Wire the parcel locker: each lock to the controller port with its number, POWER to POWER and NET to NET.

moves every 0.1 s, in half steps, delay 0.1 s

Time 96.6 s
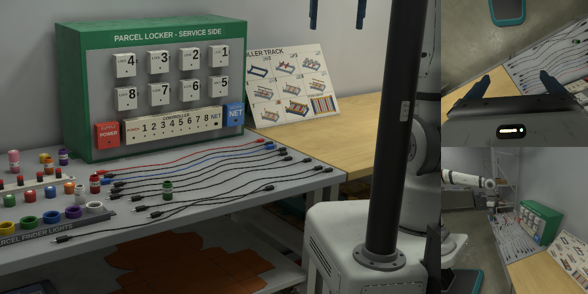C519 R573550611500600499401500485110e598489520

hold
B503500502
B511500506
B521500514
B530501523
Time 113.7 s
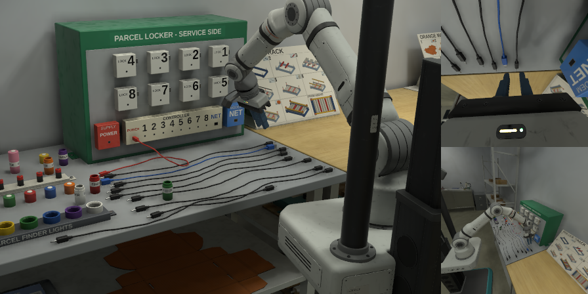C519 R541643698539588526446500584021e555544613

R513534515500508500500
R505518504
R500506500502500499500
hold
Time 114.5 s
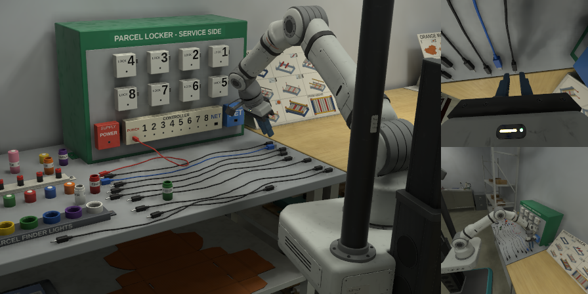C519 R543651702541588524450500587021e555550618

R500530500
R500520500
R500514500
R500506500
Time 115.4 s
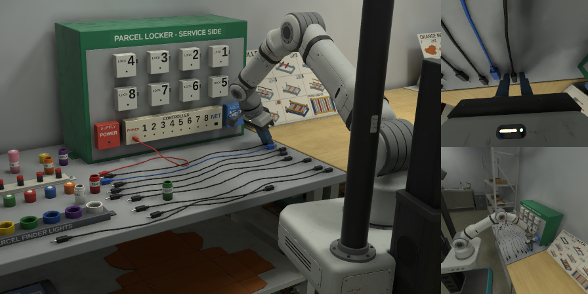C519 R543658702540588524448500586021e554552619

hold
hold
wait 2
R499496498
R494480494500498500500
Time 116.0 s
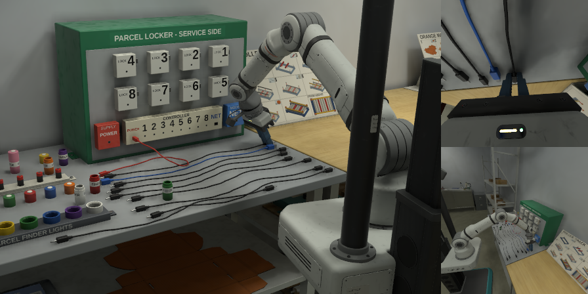C519 R543658702540588524448500586011e554552619

R486460487500494500500
R469444474500486500500
R452438461499476498500
R436442449497466499500
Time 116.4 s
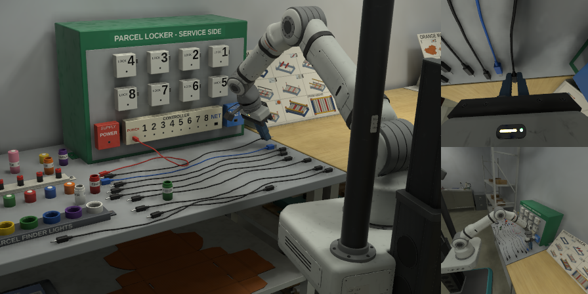C519 R539649699538588527442500582011e553544612

R425450442498458501500
R418462438500454500500
R416470438500454500500
R414476439498454501500
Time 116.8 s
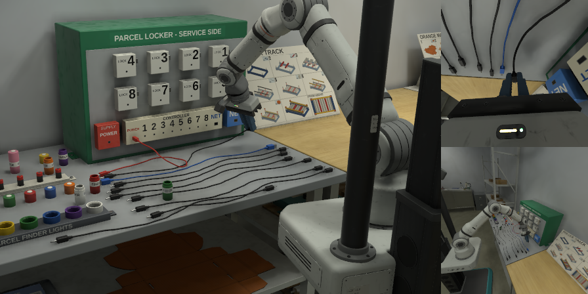C519 R523640686529588537420500561011e550533600

R415480440498452501500
R413486441500452500500
R413490444500452500500
R411494445498452501500
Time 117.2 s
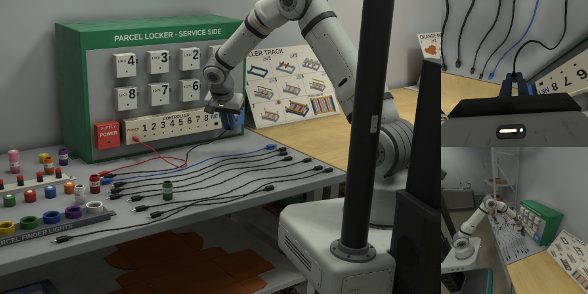C519 R505636673515588545405501530011e547528590

R410494448498452501500
R408498452498454501500
R405502455500454500500
R403506459500452500500
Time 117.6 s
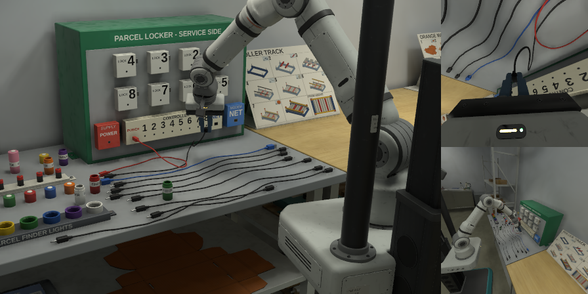C519 R486635662499589546400501496011e543528585

R402506462499452503500
R400510470499454503500
R398514480500456500500
R407520496500462500500
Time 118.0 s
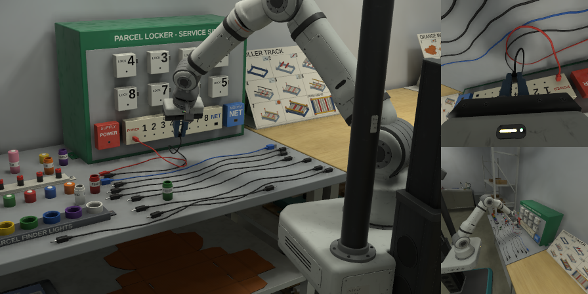C519 R466637655483589543407500463011e536532584

R423520510500470500500
R446514519499482503500
R466510522
R486506515500498500500
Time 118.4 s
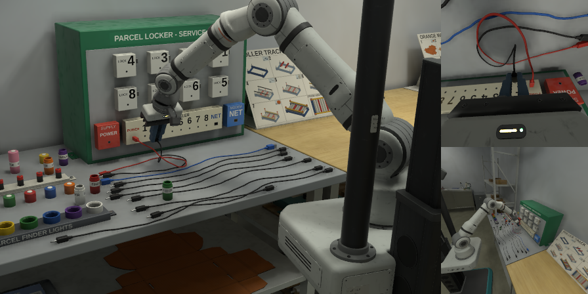C519 R451641657475589539415500447011e530540587

hold
hold
hold
hold
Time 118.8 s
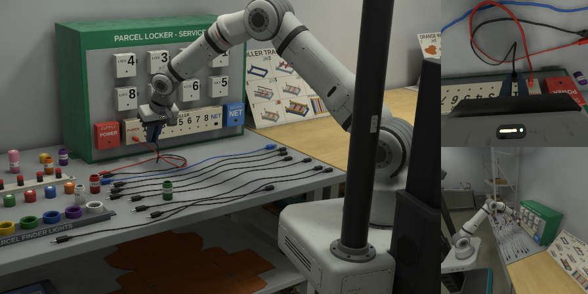C519 R450641658475589539416500447011e529541588

R494500510
R489498518501500502500
R489500518
R492498514
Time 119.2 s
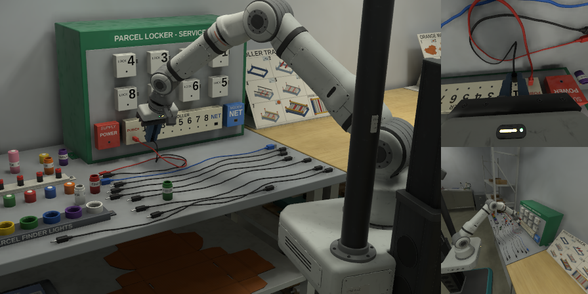C519 R449642660475589539415500447011e528542589

R493498511
R494500510
hold
R499500505
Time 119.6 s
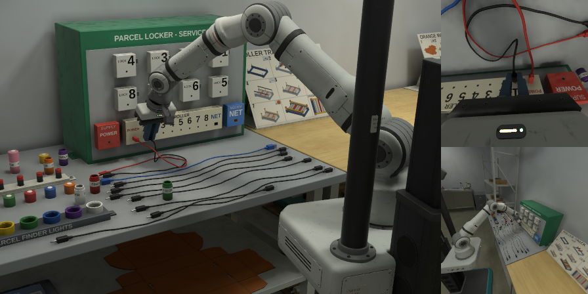C519 R447641662475589539415500447011e528544590

R499500505
hold
R499500505
R494500510
R491500517
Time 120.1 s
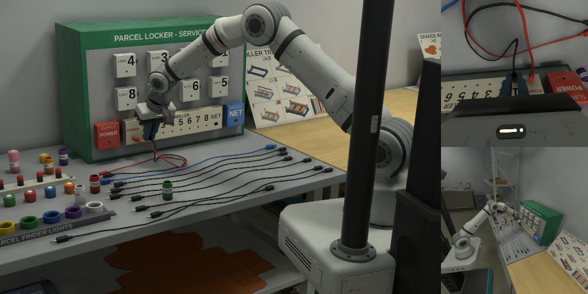C519 R447641662475589539416500446011e528545590

R489500520
R488500523
R489500520
hold
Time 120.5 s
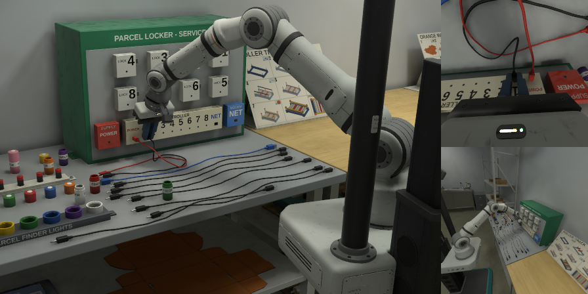C519 R446641664476589538416500446011e527547591

R491500517504500502500
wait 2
R489500520
hold
R494500510
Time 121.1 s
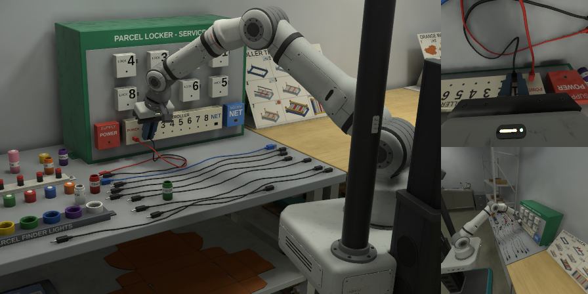C519 R446641664476590538416500446011e526547592

R500500500
R503500498
hold
hold
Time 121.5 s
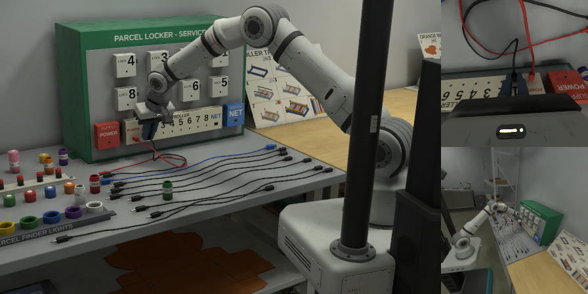C519 R446642664475588539416500446011e527545591

R503498498500500500513
hold
hold
hold
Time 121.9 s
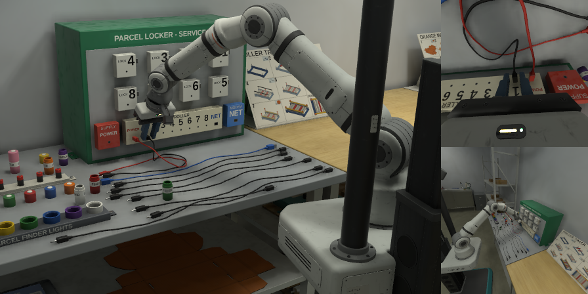C519 R447641664474588539416500446024e528545591

R501498497
R507482489
R520464475500502500500
R546456460500508500500
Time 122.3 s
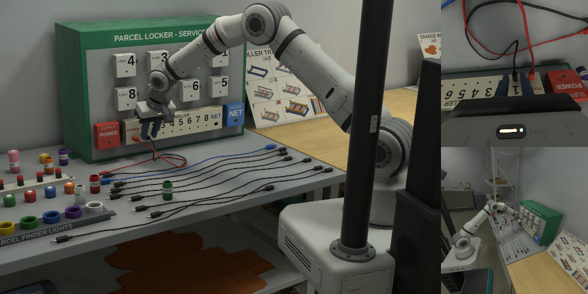C519 R448638661475588539415500447024e529541589

R569460451500516500500
R593470461500528500500
R606480476499538498500
R612488494499544498500
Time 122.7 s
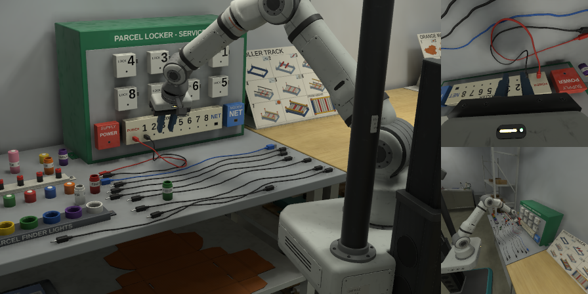C519 R466631654482588544407500463024e540528581

R611494508500548500500
R609496518500550500500
R606500524499548498500
R603502531499550498500
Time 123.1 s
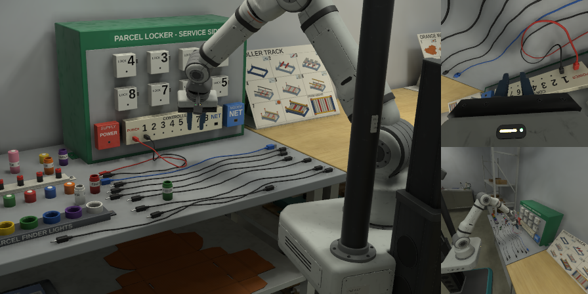C519 R489630657498588547400500496024e547523580

R602504536500550500500
R596506542500550500500
R593508546500550500500
R590512552499550498500
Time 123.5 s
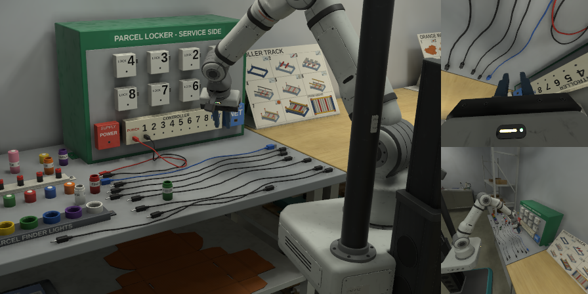C519 R509632666514588544405499532024e552523585

R589514555499550498500
R587518559500550500500
R585522560502550499500
R582528562502548499500
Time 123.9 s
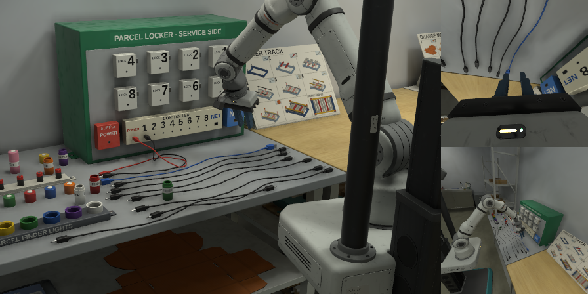C519 R527635678529589536423500564024e554528595

R579536561500546500500
R568542553500540500500
R552546542501532497500
R528544525502520499500
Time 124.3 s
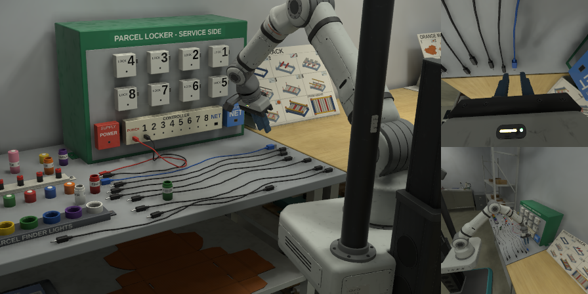C519 R541644690539588526445500583024e555538608

R514536513
R505520504500502500500
hold
hold
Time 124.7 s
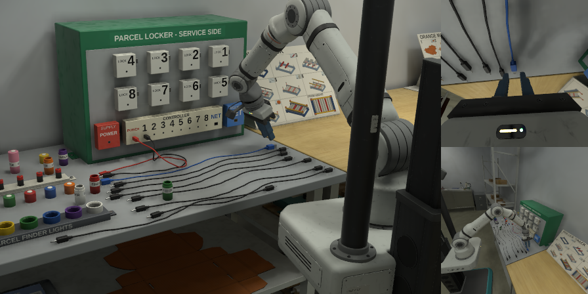C519 R543649692540588524448500586024e555541611

hold
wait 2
R504518500
R508534502
R507540500500498500500
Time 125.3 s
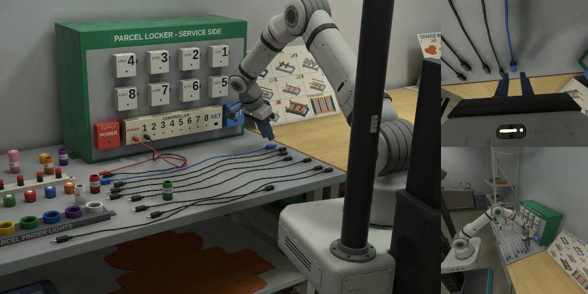C519 R543651691540588524448500586024e555543612

R503532501
R500522500
R500514500
hold
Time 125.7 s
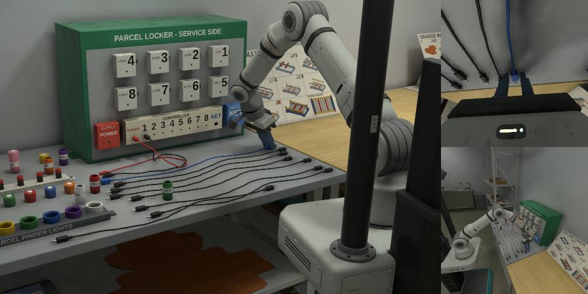C519 R544657692540588525447500585024e554545614

hold
R500500500
hold
R500500500500500500476
hold
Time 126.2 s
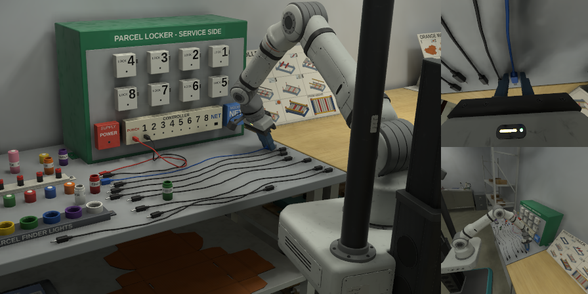C519 R544658692540588525447500585024e554545614

hold
hold
R500496500
R496478498497498499500
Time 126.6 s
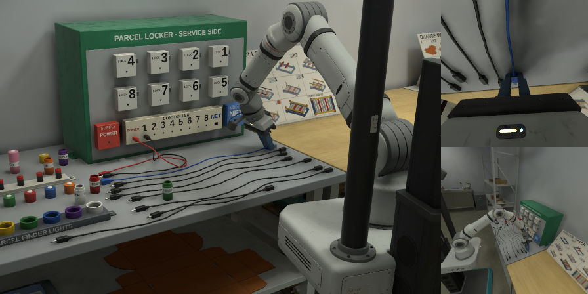C519 R544658692540588525447500585014e554545614

R494458497496494498500
R490440494489484493500
R489436493480472486500
R488442495476462479500
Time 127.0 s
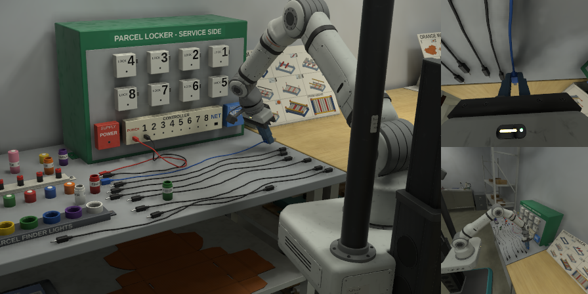C519 R542649691541588523441507580014e554541610

R488454495474458476500
R489464497474458471500
R488472500475458468500
R488478500478458466500
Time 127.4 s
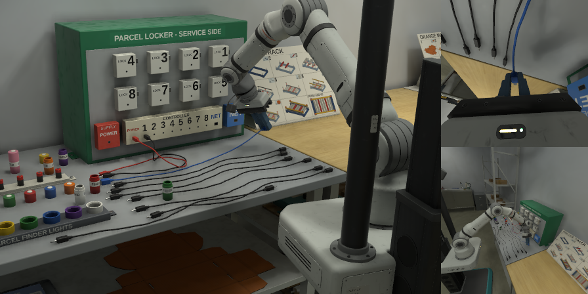C519 R540640690551584521424532556014e551542609

R489482502481458467500
R489486502484458463500
R490488503487458461500
R488490503489458460500
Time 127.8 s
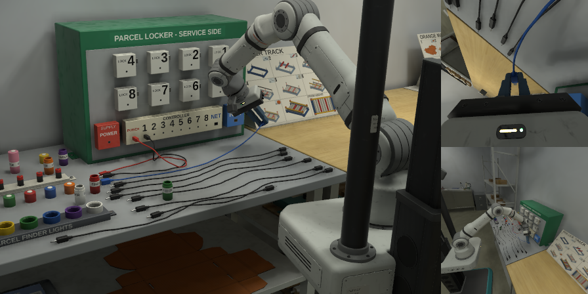C519 R537636690563572528423558526014e545545608

R489490504491460461500
R489494504495460459500
R488498507498460457500
R486500508501460458500
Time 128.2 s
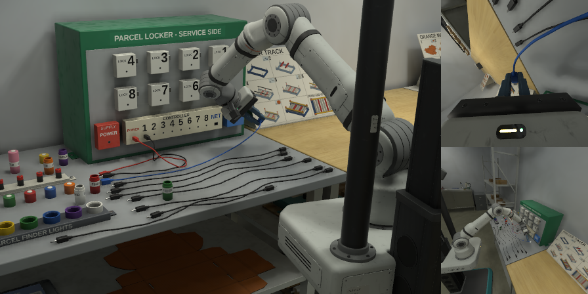C519 R535635691571554545439579502014e540547606

R484500512504460459500
R485502513508460458500
R481506515510462457500
R477510520513462458500
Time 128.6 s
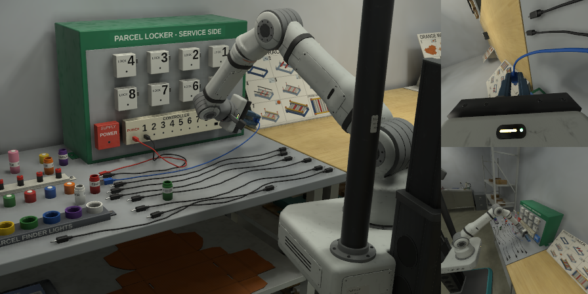C519 R532635694568530567467594491014e535551605

R474514527517462461500
R472518535515466466500
R470520540515474473500
R474518538509484483500
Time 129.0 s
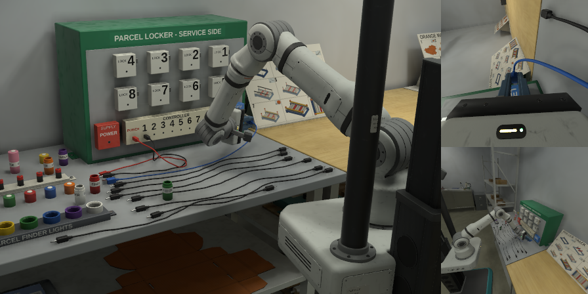C519 R526638700553506584494600497014e532561609

R480516530505492493500
R488508516
hold
R500498500
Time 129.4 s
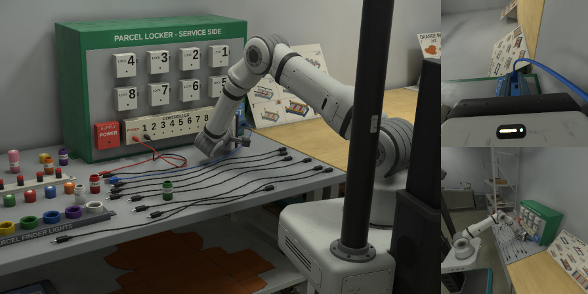C519 R522641705549500587500600500014e531566611

hold
hold
hold
R495500507
R491502517499500498500
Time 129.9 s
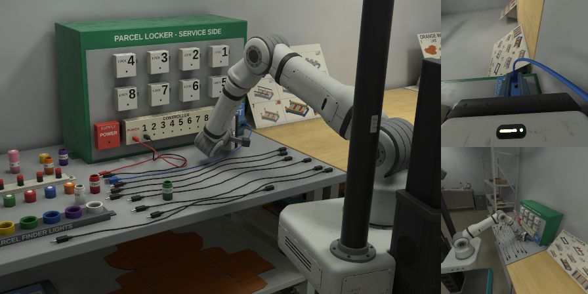C519 R522641705549500587500600500014e531566612

R489502518
R492500514
R494500510
R494500510
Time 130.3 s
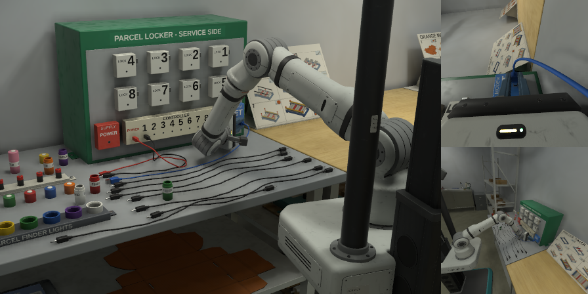C519 R520641708549500587500600500014e531569613

hold
hold
hold
R495500507
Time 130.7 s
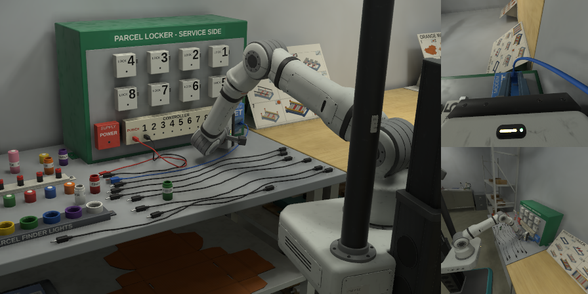C519 R520641709549500587500600500014e530569613

R492500514
R489500518
R488500519
R489500518
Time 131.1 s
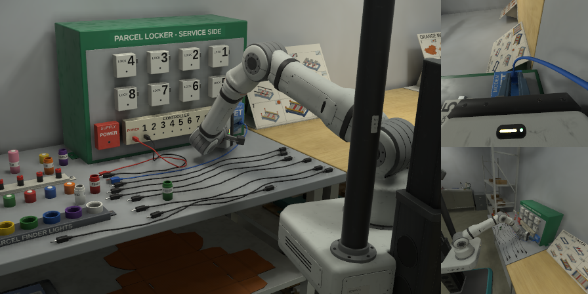C519 R519641711550500586500600500014e530571613

hold
hold
R492500514
R491500517
R495500507
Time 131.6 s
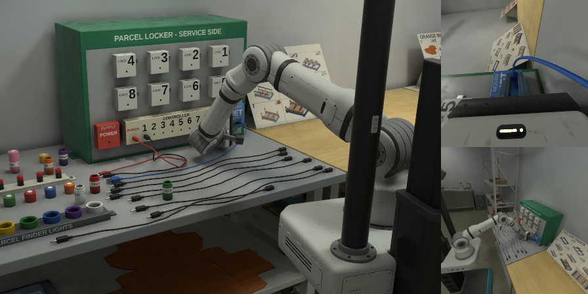C519 R519641711550500586501600500014e530572613

R502500499
R502500496
hold
hold
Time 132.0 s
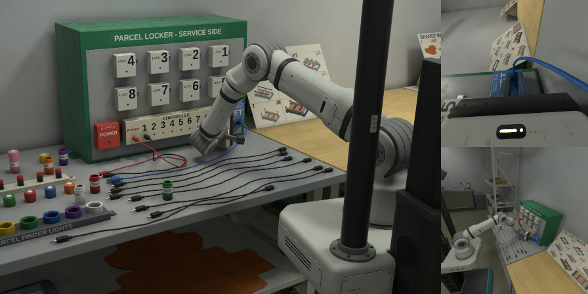C519 R519641711549500587500600500014e530570613

R500498500500500500500
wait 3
R500498500500500500510
hold
hold
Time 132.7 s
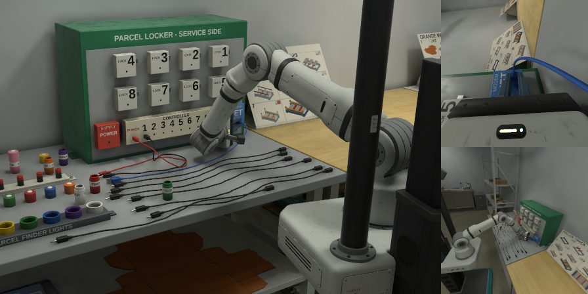C519 R519641711549500587500600500018e530570613

hold
R501500497
R495498480
R485494458499500503500
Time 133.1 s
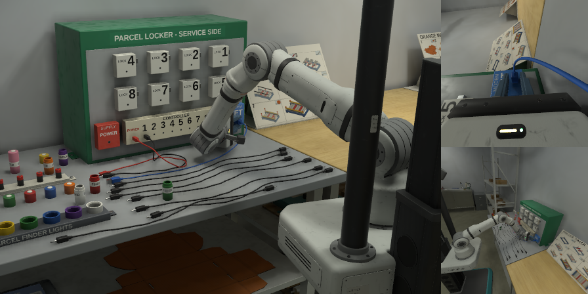C519 R518641710549500587500600500024e530570613

R477482435493500508500
R472472419488500516500
R468468412482500522500
R464474413476498527500
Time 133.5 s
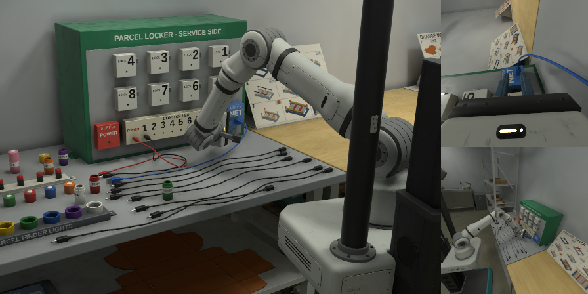C519 R513636694548511587491599492024e528557602

R460480419470496531500
R458484423466496529500
R455488426464494525500
R452490428461492525500
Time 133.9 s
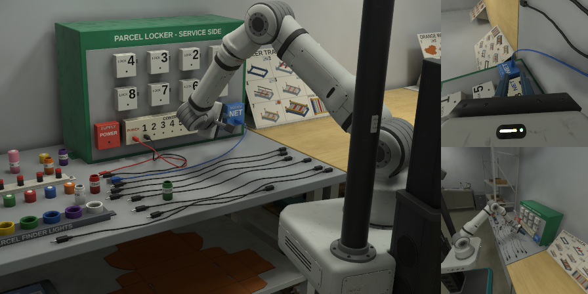C519 R504633678540540583472591469024e531540590

R448490430460488523500
R447492431459486521500
R442496432459482517500
R438498432458478515500
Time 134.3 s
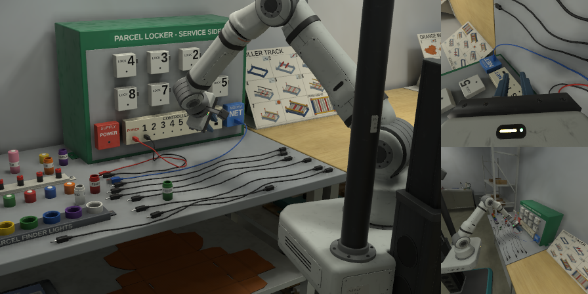C519 R493631663524567570465573442024e537530581

R434500434460474514500
R431502436461470513500
R425504437461466513500
R419504440464464514500
